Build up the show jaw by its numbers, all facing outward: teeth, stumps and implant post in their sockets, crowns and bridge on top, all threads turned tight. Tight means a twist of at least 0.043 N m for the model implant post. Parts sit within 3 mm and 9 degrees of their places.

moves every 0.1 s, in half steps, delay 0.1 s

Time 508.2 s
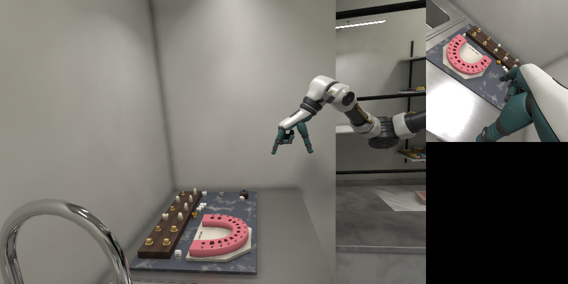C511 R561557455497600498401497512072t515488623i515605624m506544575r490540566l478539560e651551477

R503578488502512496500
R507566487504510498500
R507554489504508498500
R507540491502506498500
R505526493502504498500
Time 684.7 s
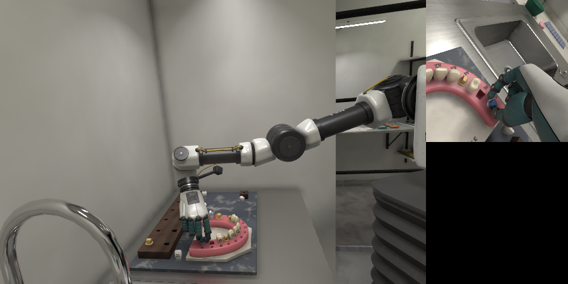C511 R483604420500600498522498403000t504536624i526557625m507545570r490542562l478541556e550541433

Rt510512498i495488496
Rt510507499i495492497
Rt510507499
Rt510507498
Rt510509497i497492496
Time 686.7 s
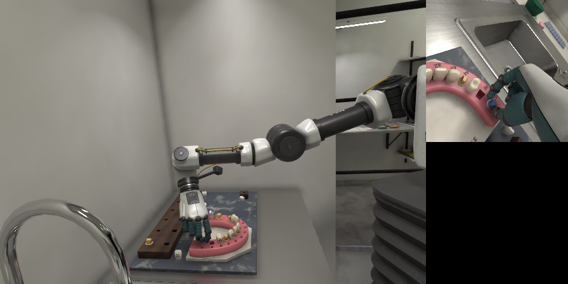C511 R483604420500600498522498403000t504537623i526555624m507545570r490542562l478541556e550541433

Rt511508499i495491497
Ri496493498
Rt510507498i497493497
Rt510508497i497492496
Rt510509497
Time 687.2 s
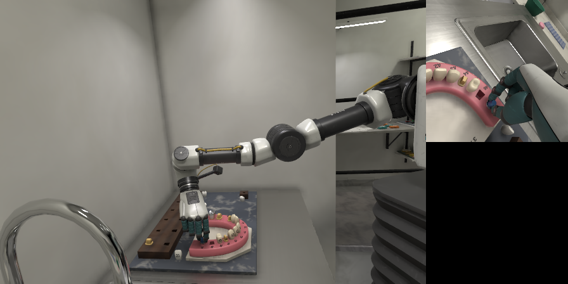C511 R483604420500600498522498403000t508538624i522555625m507545570r490542562l478541556e550541433

Rt510510496
Rt510511496i498490496
Rt509512496
hold
Rt505500500i498501500
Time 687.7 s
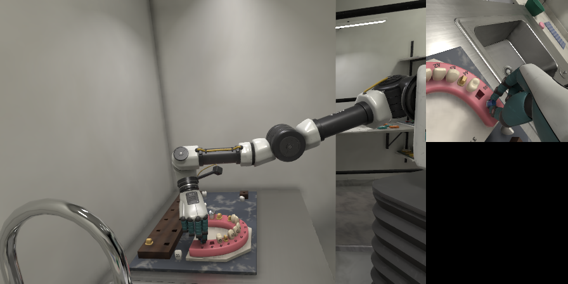C511 R483604419500600498523498403000t512536624i518556625m507545570r490542562l478541556e550541433

Rt504497500i498503500
Rt504495500i498505500
Rt501497499i500504499
Rt495499500i504502500
Rt490502500i508498500
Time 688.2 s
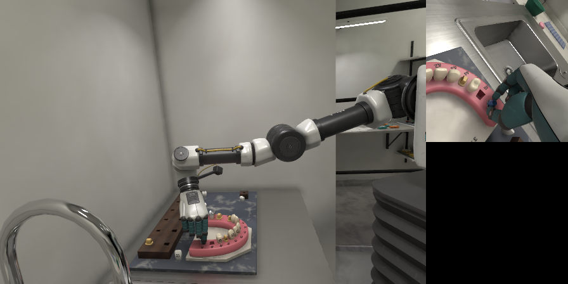C511 R483604420500600498522498403006t516532623i516561624m507545570r490542562l478541556e550541433

Rt489505500i510495500
Rt493507500i507494500
Rt501508499i501493499
Rt508511498i496490497
Rt510512498i494488496
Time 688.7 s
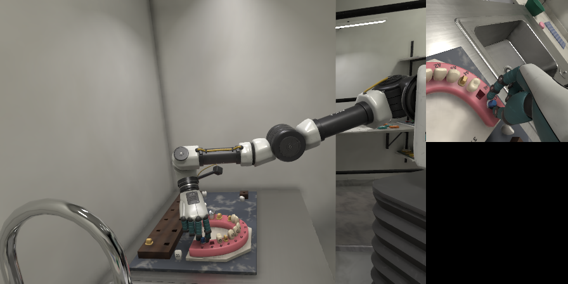C511 R483604420500600498522498403000t506539623i526554624m507545570r490542562l478541556e550541433

Rt510507499i496492497
Ri497493497
Rt510507498i497492497
Rt510509497i497492496
Rt510510496i497491496
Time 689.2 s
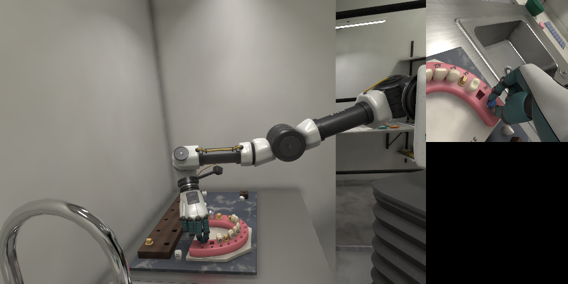C511 R483604420500600498522498403000t508538624i522555625m507545570r490542562l478541556e550541433

Rt510511495i497490495
hold
Rt509513495
R506496499i501489496
Rt503499500i499502500
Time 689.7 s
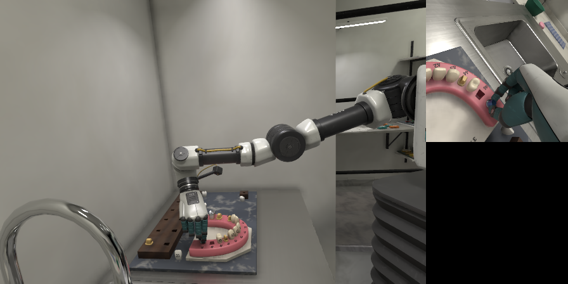C511 R483604420500600498522498403000t514536624i516556624m507545570r490542562l478541556e550541433

Rt503496500i499505500
Rt502496500i499505500
Rt498497500i503503500
R506496497t492501500i507500500
Rt489504500i510496500
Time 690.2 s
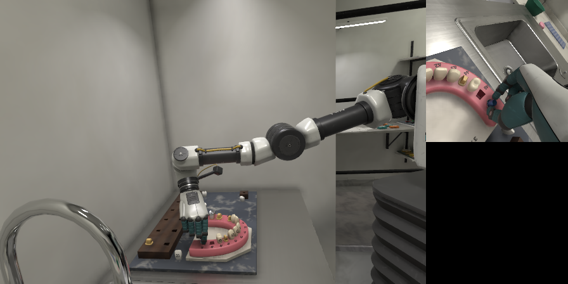C511 R483604420500600498522498403006t514532624i517561625m507545570r490542562l478541556e550540433

Rt490506500i509495500
Rt497507499i503493499
Rt505510499i497491498
Rt510512497i494488496
Rt511507499i496492498
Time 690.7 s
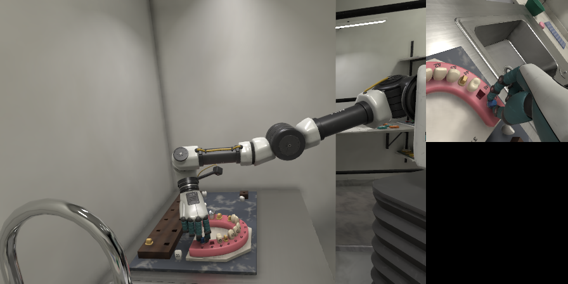C511 R483605420500600498522498403000t506540623i525554624m507545570r490542562l478541556e550540432

hold
Rt510507498i497492497
Rt510508497i497492496
Rt510509496i496491495
Rt510511496
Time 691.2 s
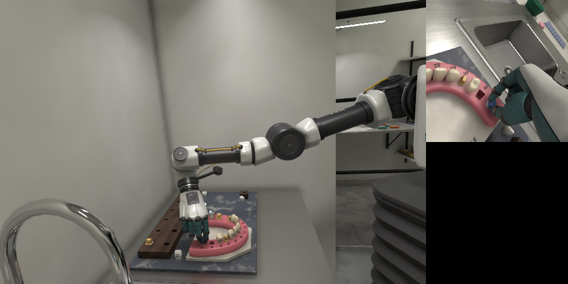C511 R483604419500600498522498403000t510537624i521555625m507545570r490542562l478541556e550540432

hold
Rt509513496i499489496
Rt508513495
Rt504499500i498501500
Rt504497500i499504500
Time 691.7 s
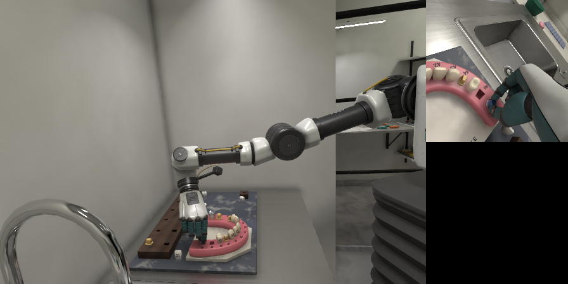C511 R483605420500600498522498403000t513536624i516557625m507545570r490542562l478541556e550540432

Rt503495500i499505500
Rt500497499i501504499
Rt494499500i505501500
Rt490503500i509498500
Rt489506500i510495500
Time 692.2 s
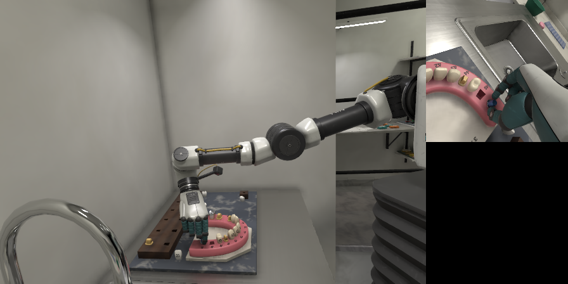C511 R483605420500600498522498403006t510532624i521561625m507545570r490542562l478541556e550540432

Rt495507499i506494499
Rt502509499i500492498
Rt508511498i495489497
Rt510511498i495488497
Rt510507499i496492498
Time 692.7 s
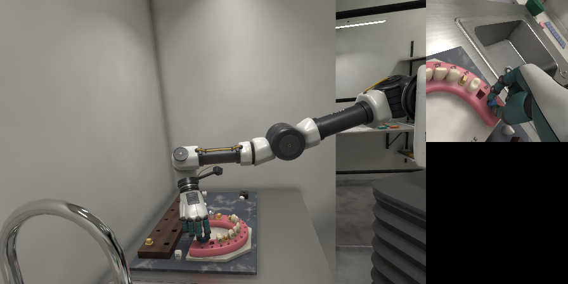C511 R483605420500600498522498403000t507540623i524553624m507545570r490542562l478541556e550540432

hold
Rt510508497i496492496
Rt510509497
Rt511510496i497491495
Ri497490496
